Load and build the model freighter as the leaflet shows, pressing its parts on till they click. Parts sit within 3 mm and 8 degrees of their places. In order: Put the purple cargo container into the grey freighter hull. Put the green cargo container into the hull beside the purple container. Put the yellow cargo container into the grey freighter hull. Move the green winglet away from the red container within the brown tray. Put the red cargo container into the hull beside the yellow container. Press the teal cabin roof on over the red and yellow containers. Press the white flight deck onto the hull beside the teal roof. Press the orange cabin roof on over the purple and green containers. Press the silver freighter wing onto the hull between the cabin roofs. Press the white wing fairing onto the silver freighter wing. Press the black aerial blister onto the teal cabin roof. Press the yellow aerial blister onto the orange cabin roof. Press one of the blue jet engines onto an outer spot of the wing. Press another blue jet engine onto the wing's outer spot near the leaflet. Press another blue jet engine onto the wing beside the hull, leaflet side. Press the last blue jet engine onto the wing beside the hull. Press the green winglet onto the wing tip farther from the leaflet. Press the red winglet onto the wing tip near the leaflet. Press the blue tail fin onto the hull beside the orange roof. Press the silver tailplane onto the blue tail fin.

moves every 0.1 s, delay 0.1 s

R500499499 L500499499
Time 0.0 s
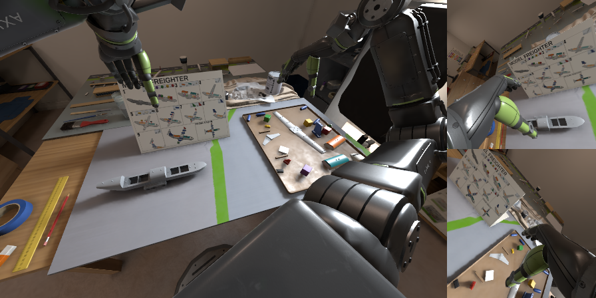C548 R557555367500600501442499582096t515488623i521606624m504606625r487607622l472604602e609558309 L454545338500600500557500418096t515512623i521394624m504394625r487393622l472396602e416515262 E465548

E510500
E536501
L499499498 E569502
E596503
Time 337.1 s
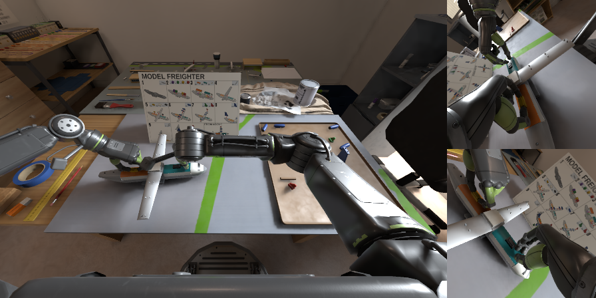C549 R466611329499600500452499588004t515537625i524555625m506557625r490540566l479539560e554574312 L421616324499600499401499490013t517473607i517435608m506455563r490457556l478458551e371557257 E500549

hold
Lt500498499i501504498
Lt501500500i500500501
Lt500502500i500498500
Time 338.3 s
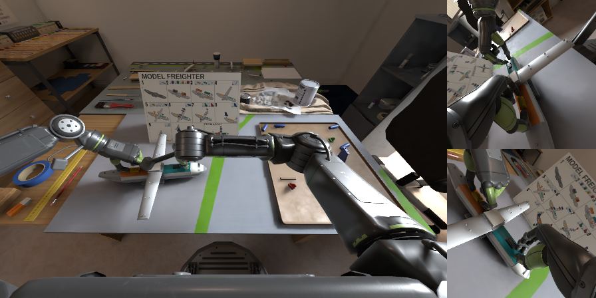C549 R466611328499600500452500588004t515537624i523556625m506557625r490540566l479539560e554574312 L421616324499600498401499490021t516479606i517428608m506456572r490460562l479461556e371557257 E500549

Ri501505502 L501490498502501500500r500500502l500500502
Rt499498500 L501493498m500500501r500500502
Lr500500502
Rt501500500
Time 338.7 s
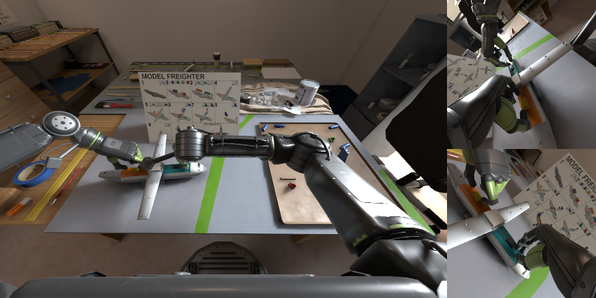C549 R466611329499600500452499588005t514537624i523556625m506557625r490540566l479539560e554574312 L421612324499600501400499491021t516478606i517428608m506456574r490460564l478461559e370556256 E500549

Rt501501500 Lt501495500i501505500r500500501
hold
Li501505500
Li500505500
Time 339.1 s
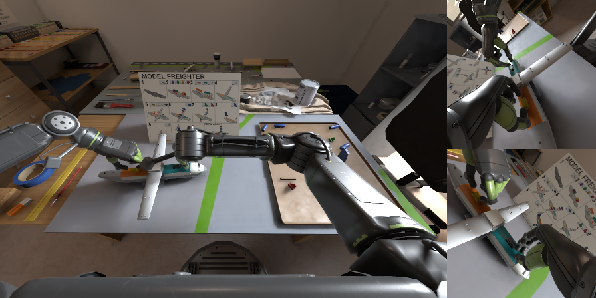C549 R466611329499600500452499588005t515537624i523556625m506557625r490540566l479539560e554574312 L421612324499600501400499491015t517474606i518432608m506456574r490460566l479461560e370556255 E500549

Ri502506501 Lt500499500i500505500
Lt500498500i500505500
Ri502506502 Lt500497500i500505500
Lt500496500i500505500
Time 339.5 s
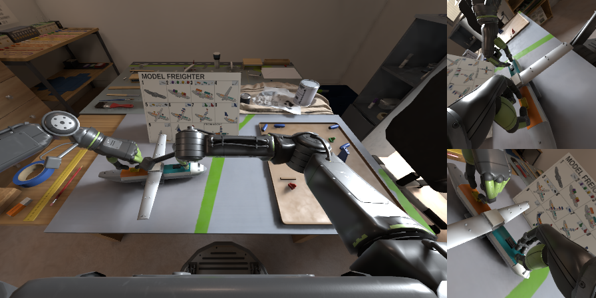C549 R466611329499600500452499588005t515537624i524556625m506557625r490540566l479539560e554574312 L421612324499600501400499491009t517472606i518438608m506456574r490460566l479461560e370556255 E500549

Lt501496500i501506500
Lt501496500i501506500
Lt500496500i501506499
Lt500497500i501505499
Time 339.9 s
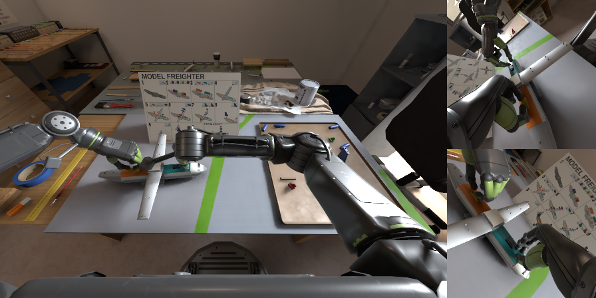C549 R466611329499600500452499588005t515537624i524556625m506557625r490540566l479539560e554574312 L421612324499600501400499491001t518467606i519445608m506456574r490460566l479461560e370556255 E500549

Ri501507502 Lt499497500
Lt500497500
Lt500496500
L500501500t500495500
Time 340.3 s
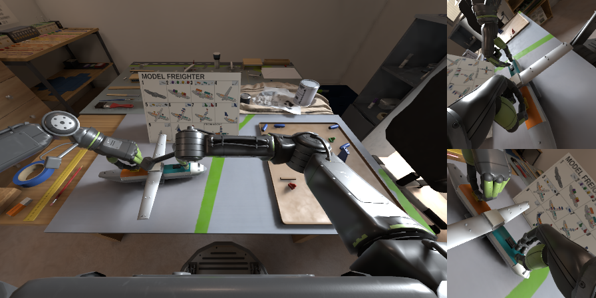C549 R466611329499600500452499588005t515537624i523556625m506557625r490540566l479539560e554574312 L421612324499600501400499491000t517463607i520449608m506456574r490460566l479461560e370556256 E500549

R501502498 L500503500t500495500
R501503498 L501504500t500499499
R501504499 L501503500t500498498i500503498m500500498r500500499l500499499
R501505499 L501505499t500497497i500504498m500500497r500500497l501499498
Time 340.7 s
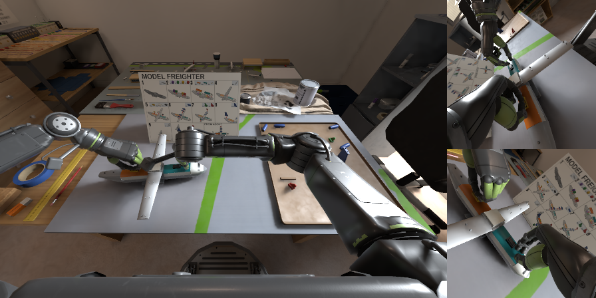C549 R466611328499600501452499588005t515537624i523557626m506557625r490540566l479539560e554574312 L421614324499600501400499491000t517461607i520449607m506456574r490460566l479461560e370557256 E500549

R501507499 L500507499t501493496i501507497m500500497l501500497
R501509499i502506501 L500509500t502490495i502508496m500500497r500500497l501500497
R501511499 L499511500m500500497r500500497
R501512499 L499513500m500500497r500500497l500500498
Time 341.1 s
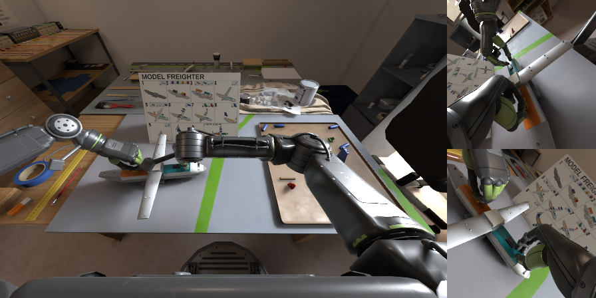C549 R465611329499600501452498588005t515537624i524557625m506557625r490540566l479539560e554575313 L420614324500600501400500491000t517460605i520450606m506456570r490460562l479461556e370557256 E500549

R500514499 L499515500m500500497r500500497l500500498
R500514499 L499516500m500500497l500499498
R500513499t500503500i500501501m500499500 L499515500m500500497r500499497l500499498
R500509499t501507498i499498499m500497499r500500498l500500498 L499510500m500500497l500499498
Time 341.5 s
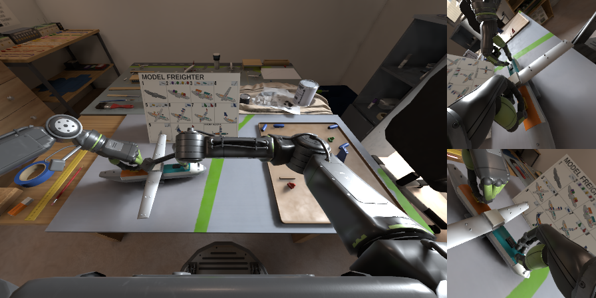C549 R465611329498600502452498588005t515537624i524557625m506557625r490540566l479539560e553575313 L420615325500600502400500490000t517461604i520450605m507456566r490460559l479460554e369557257 E500549

R500504499t501511497i499495499m500495498r500500497 L499505500t501491497
R500498499t501509497i500496499r500500497l501500497e500493502 L499498500t501494498i500503499m500500501r500500501l500500501
R501493499t500504499m500499500r500500497e499492502 L499490500t500502500i499495501m500500502r500499504
R501492499t499493502i501502501m500503502r500500502l500500502 L501483499t500507501i498490501m500500505r500501505l501502506
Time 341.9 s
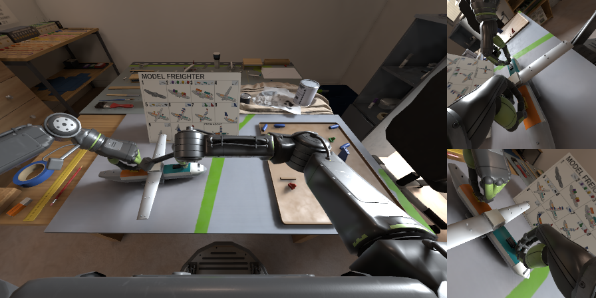C549 R465611328500600500452500588000t516544622i523554625m506553624r490540563l479539557e554574312 L420614324499600500400500491000t517460605i519449606m507456565r490459558l478459553e370557255 E500549

R502495499r500500502l500500502 L502480498i498490501l500501503
Rr500500502 L501485498i499494501r500500502l500500502
Rm500501500r500500502l500500501 L501490500m500500502r500500502l500500502
L501495500m500500502r500500502
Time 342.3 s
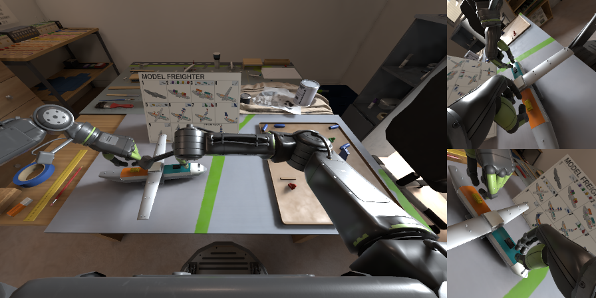C549 R466610328500600500452500588004t515538624i524556626m506556626r490540565l479539559e554573312 L421607324499600501400499491004t517467606i518439608m507456569r490460563l478460557e370556255 E500549

Lm500500502r500500502
Lm500500502r500500502l500500501
Lm499500502
Lm499500502
Lm500500502
hold
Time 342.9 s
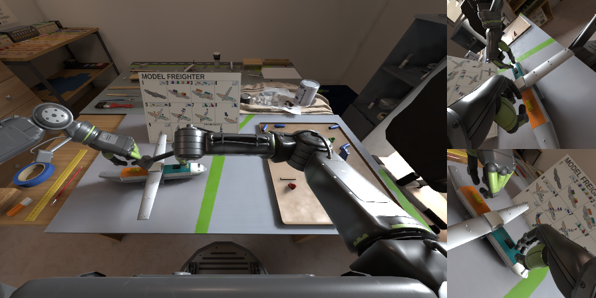C549 R466610328500600500452500588004t515537624i524556626m506556625r490540566l479539559e554573312 L421607324499600501400499491004t517467606i518439608m506456574r490460566l478461559e370555255 E500549

hold
L501494499
L501490499
L501490499
L501491499
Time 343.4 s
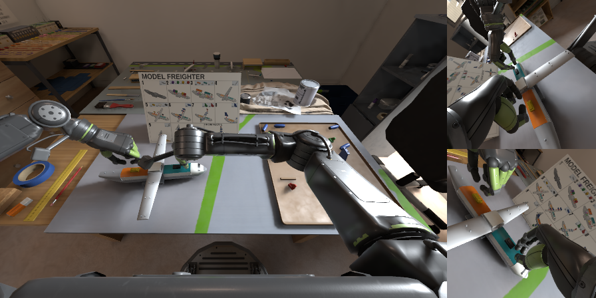C549 R466610328500600500452500588004t515537624i524556626m506556625r490540566l479539559e554573312 L421604324499600501400499491004t517467606i518439608m506456574r490460566l478461559e370555255 E500549

hold
L501497500
hold
hold
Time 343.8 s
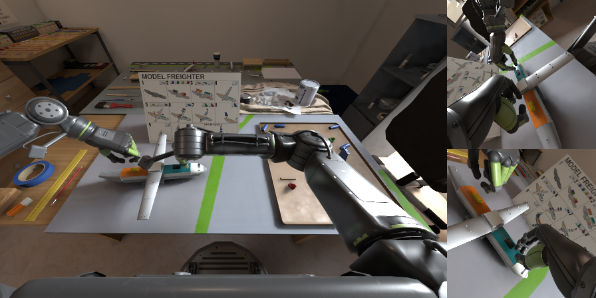C549 R466610328500600500452500588004t515537624i524556626m506556625r490540566l479539559e554573312 L421603324499600501400499491004t517467606i518439608m506456574r490460566l478461559e370555255 E500549

hold
Lt501504504i499495506m499500504
Lt501515514i500482515m499496521
Lt501530518i502468517m498475543
Lt499537511i506464508m498452543
Lt498528503i505478501m500444526
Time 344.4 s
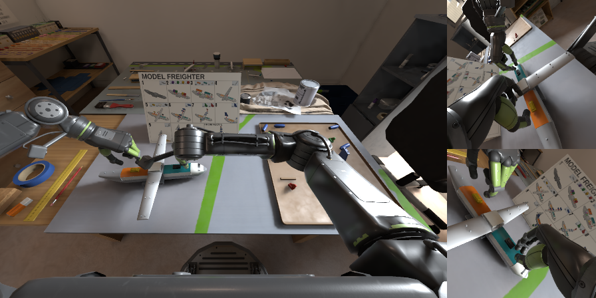C549 R466610328500600500452500588004t515537624i524556626m506556625r490540566l479539559e554573312 L421603324499600501400499491033t518483621i517418624m505451600r490460566l478461559e370555255 E500549

Lt497515498i504490498m502466506
Li502497499m502482500
hold
hold
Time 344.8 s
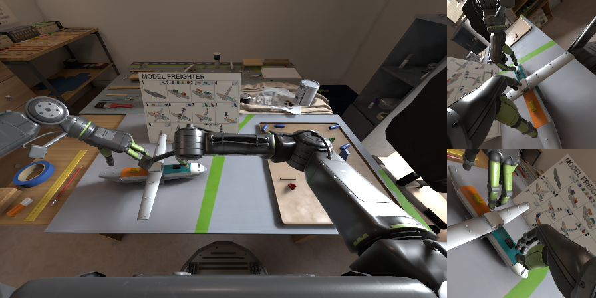C549 R466610328500600500452500588004t515537624i524556626m506556625r490540566l479539559e554573312 L421603324499600501400499491096t515511623i523395624m506397625r490460566l478461559e370555255 E500549

R501488499t500497500i500503500m500503500 L501490499t500495501i500504501m500504500
R503477499t500486500i500514500m500514500 L498481499t500490501i500509501
R513468501 L485481499t500490501m500505500
R526466505 L470486498t500493500i500505500m500505500
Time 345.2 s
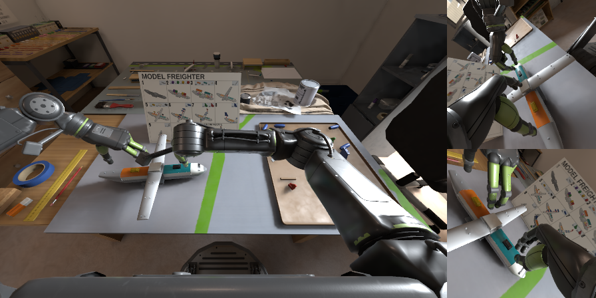C549 R466605328500600500452500588013t515533624i524561626m506561625r490540566l479539559e554571313 L420599324499600501400499491093t515506624i524400625m506397625r490460566l478461559e370554255 E500549

R544477508 L461491499t500494500i500505500m500505500
R558491511e554496494 L459496499t500493500i500505500m500505500
R564499512 L467498499t500493500i500505500m500505500
R565499512 L478499499t500493500i500505500m500505500
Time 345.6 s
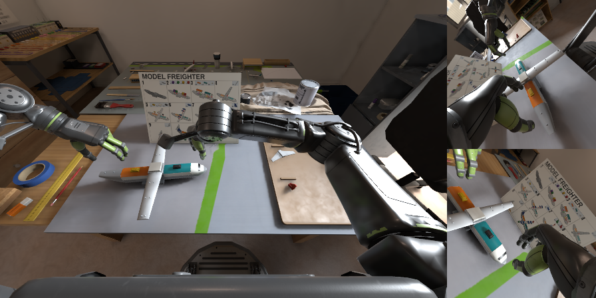C549 R484595332500600500452500588032t515524624i524570626m506570625r490540566l479539559e571567313 L404595324500600501400500491076t515497624i524407625m506403625r490460566l478461559e369553251 E500549

R564500511 L490499499t500494500i500505500m500505500
R564500511500501499500 Lt500495500i500505500m501505500
R564499512e552495468 Lt500495500i500505500m501505500
R564499512e549493464 Li500505500m500505500
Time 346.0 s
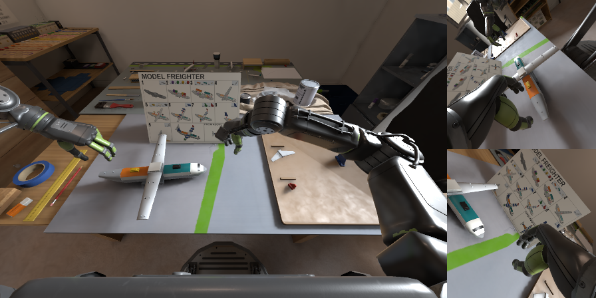C549 R512596337500600500453500588032t515523624i524570626m506570625r490540566l479539559e597568302 L398595323500600501400500491062t515489624i524414625m506410625r490460566l478461559e369553251 E500549

R564499512e545494461 Lt500496500i500505500m500505500
R564499512e539494460 Li500505500m500505500
R564499512500501500500e533492461 L500499499t500497500i500505500m500505500
R564500512 Lt500497500i500505500m500505500e499498499
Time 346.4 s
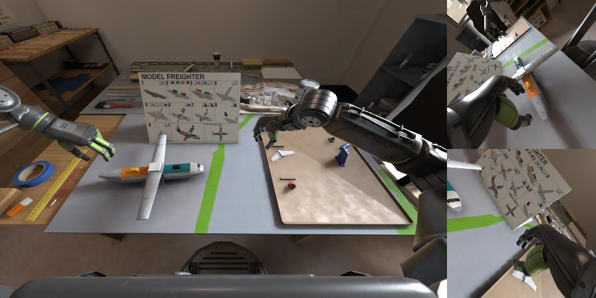C549 R540595343500600500453500588032t515523624i524570626m506570625r490540566l479539559e617565285 L398595323499600501400499491051t515484624i524420625m506416625r490460566l478461559e369553251 E500549

R565500512 Lt500497500i500505500m500505500
R565499512500501500500 Lt500497500i500505500m500505500
R564500512 Lt500497500i500505500m500505500
R564499512 Lt500497500i500505500m500505500
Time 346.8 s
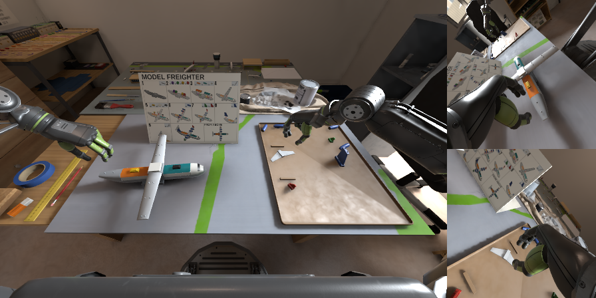C549 R568596349500600500454500589032t515523624i524570626m506570625r490540566l479539559e627561270 L398596323499600501400499491041t515481624i524427625m506422625r490460566l478461559e368553251 E500549

R564499512 Lt500502500i500505500m500505500
R563499512 Li500505500m500505500
R564499512 Li500505500m500505500
R564499512500501500500 Li500505500m500505500
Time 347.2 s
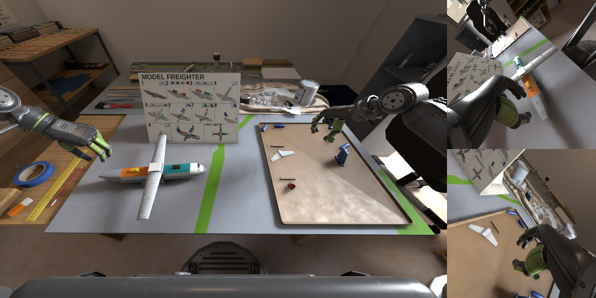C549 R596596355500600500454500589032t515523624i524570626m506570625r490540566l479539559e630560263 L398596323499600501400499491035t515481624i524433625m506429625r490460566l478461559e368553251 E500549

R563500512 Li500505500m500505500
R562501512 Li500505500m500505500
R556508510 Li500505500m500505500
R547516509 Li500505500m500505500
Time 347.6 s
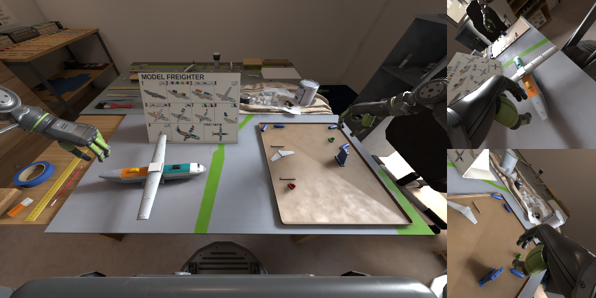C549 R624596360499600500455500589032t515523624i524570626m506570625r490540566l479539559e628560267 L398596323499600501400499491030t515482624i524439625m506435625r490460566l478461559e368553251 E500549

R530526506e492503516 Li500505500m500505500
R514530502 Li500505500m500505500
R505527500 Li500506500m500505500
R501521499 Lm500505500
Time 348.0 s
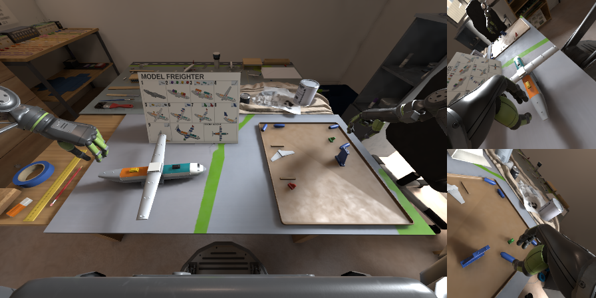C549 R638606363499600500455500589032t515523624i524570626m506570625r490540566l479539559e625562274 L398595323499600500400499491023t515482624i524445626m506442625r490460566l478461559e368553251 E500549

R500511499 Lm500505500
Lt500495500i499502499m500501499
Lt501488499i499504498m500503498r500500499l501500499
Lt500492500i500499500m500502500r499500500l501500500
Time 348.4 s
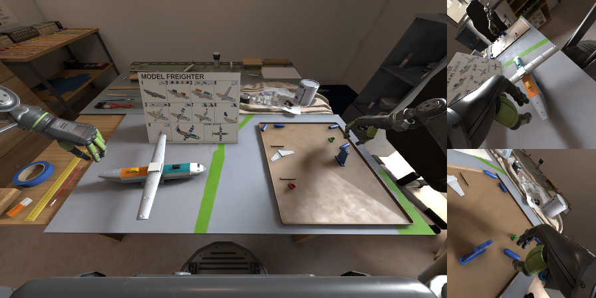C549 R638612363500600500455500589032t515523624i524570626m506570625r490540566l479539559e624564274 L398595323499600501400499491017t515481624i523450625m506447625r490460566l478461559e368553251 E500549

Lt500494501i501498501
Lt500495501m500501501r500500501l500500501
Lt500493500
Lt500492500
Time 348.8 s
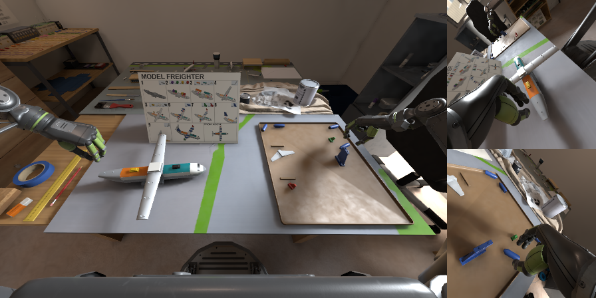C549 R638612363500600500455500589032t515523624i524570626m506570625r490540566l479539559e624564274 L398595323499600501400499491007t515471625i524450626m506449625r490460566l479461559e368553251 E500549

Lt500493500
Lt500494500
R499499500 Lt500494500
L499499499m500501500
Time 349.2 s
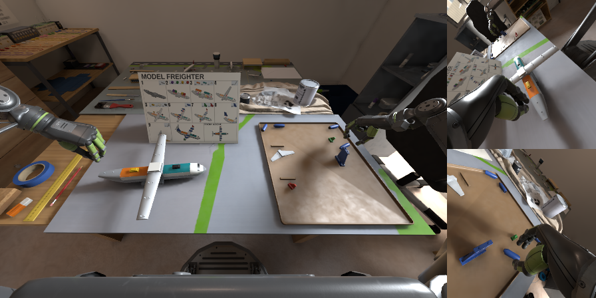C549 R638612363500600500455500589032t515523624i524570626m506570625r490540566l479539559e624564274 L398595323499600501400499491000t515462625i524450626m506450625r490460566l479461560e368553251 E500549

Lt500492497i499504498m500504498r500500499l500500499
Lt501489496i498506498m499505497r500500497l500500497
Lt501489496i498505498m499505497l501500497
Lt500496499i499502499m500502499r500500497l501499497
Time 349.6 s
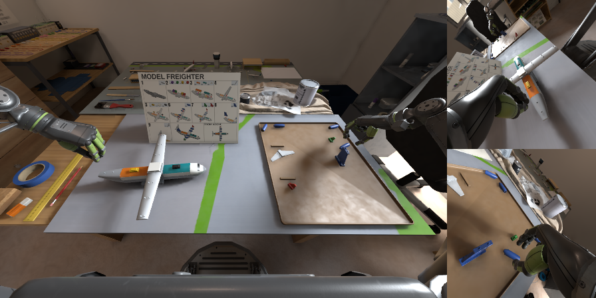C549 R638612363500600500455500589032t515523624i524570626m506570625r490540566l479539559e624564274 L397595323499600501400499491000t515458624i524450625m506451625r490460565l479461558e368553251 E500549

R499503500 Lt500497499m500501500r500500497l501499498
R499510501 Lr500500497l500500498
R499516502 Lr500499498l500500498
R499519503 Ll500500499
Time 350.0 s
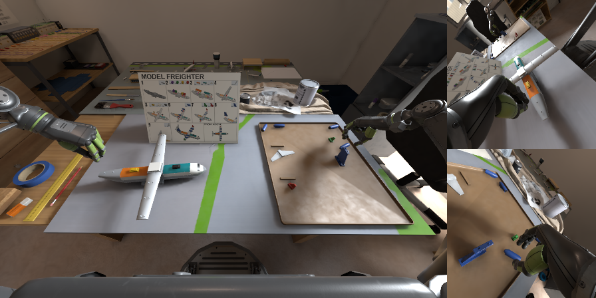C549 R638614364500600500455500589032t515523624i524570626m506570625r490540566l479539559e624565275 L397595323499600501400499491000t515459624i523450625m506450625r490460561l479460555e368553251 E500549

R500518502
R500514500 Ll500500501
R500508499
hold
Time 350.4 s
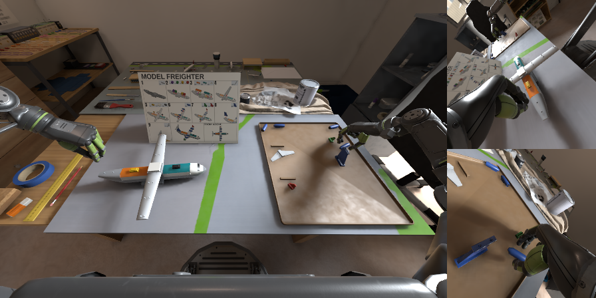C549 R638622365500600500455500589032t515523624i524570626m506570625r490540566l479539559e622568277 L397595323499600500400499491000t515459624i523450625m506450625r490459560l479460554e368553251 E500549

hold
R500499499t500506500i500494500m500495500
hold
Rt500506500i500494500m500495500
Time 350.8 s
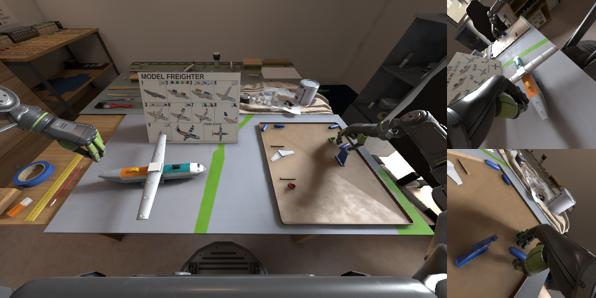C549 R638623365500600500455500589029t515525624i524569626m506569625r490540566l479539559e622569277 L397595323499600501400499491000t515459624i524450625m506450625r490459560l478460555e368553251 E500549

Rt500505500i500494500m500495500
Ri500494500m500495500
Rt500504500i500494500m500495500
R500498499500499500500t501500500i499498500m500495500
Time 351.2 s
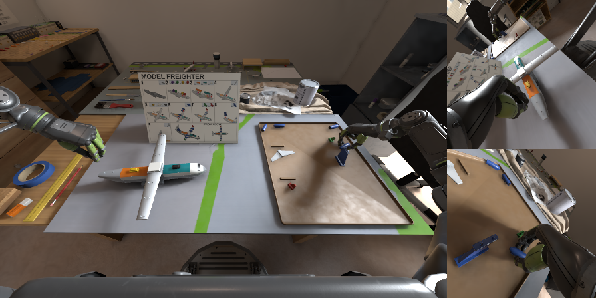C549 R638623365500600500455500589015t515531625i524561626m506562625r490540566l479539559e622569277 L397595323499600501400499491000t515459624i524450625m506450625r490459560l478460555e368553251 E500549

Rt501502499i499497499m500499499
Rt501508497i499495498m500498498r500501498l500500499
Rt501514496i499494498m500497498r500500497l501500497
Rt501514496i499493498m500495498r500500497
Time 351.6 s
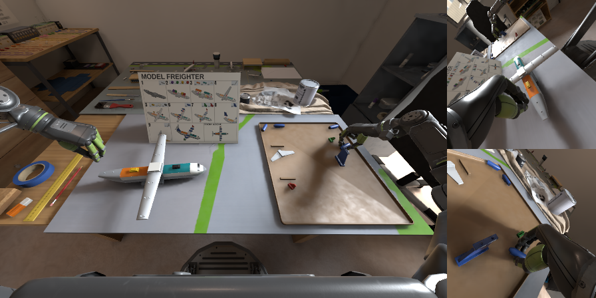C549 R638623365500600500454500589013t515531624i524559626m506560625r490540566l478539559e621569277 L397595323499600501400499491000t515459624i523450625m506450625r490459560l478460555e368553251 E500549

R500495500r500500497l501501497
R500491500r500500497
R500485499m499494498r500500497l500500498
R500479499r500500497l500500498
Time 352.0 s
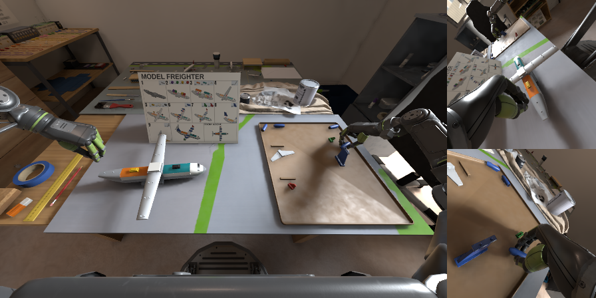C549 R638622365500600500454500589012t515533624i524559626m507560625r490540562l479540555e622568277 L397595323499600501400499491000t515459624i523450625m506450625r490459560l478460555e368553251 E500549

R500470499
R500462499r500501497l500501498
R500458499
R499460500
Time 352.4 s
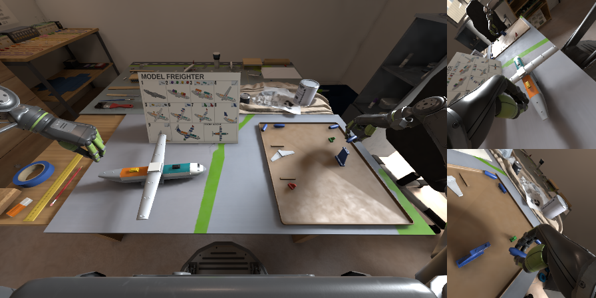C549 R638610365500600500454500589012t515533624i524559626m506560625r490540559l479540553e623564276 L397595323499600500400499491000t515459624i523450625m506450625r490459560l478460555e368553251 E500549

R500469500r499501499l500501499
R500479499
R500488499
Rr500501499l500500499
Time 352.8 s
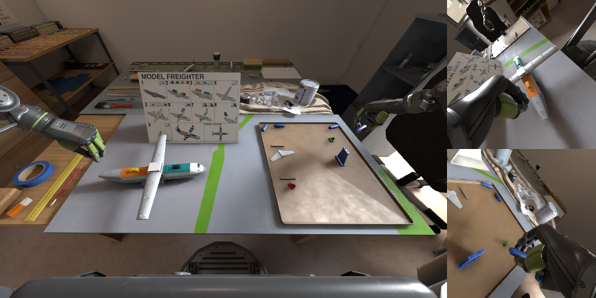C549 R638596365500600500454500589011t515533624i524559626m506560625r490541557l478542552e623559277 L397595323499600501400499491000t515459624i523450625m506450625r490459560l478460555e368553251 E500549

hold
hold
hold
L507498497500497500500
L517497495500494500500
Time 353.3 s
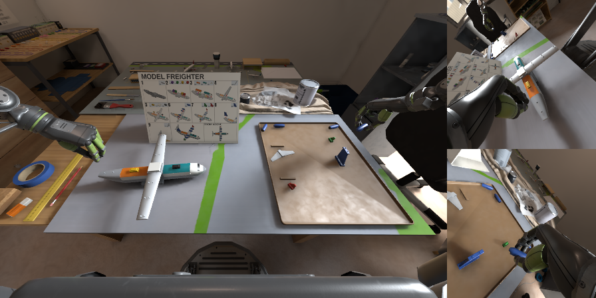C549 R638595365500600500454500589011t515533624i524559626m506560625r490542556l478542551e623559277 L397595323499600501400499491000t515459624i523450625m506450625r490459560l478460555e368553251 E500549

L528495492500490499500
L537493490500486499500
L544492488500483500500
L550491486501482500500
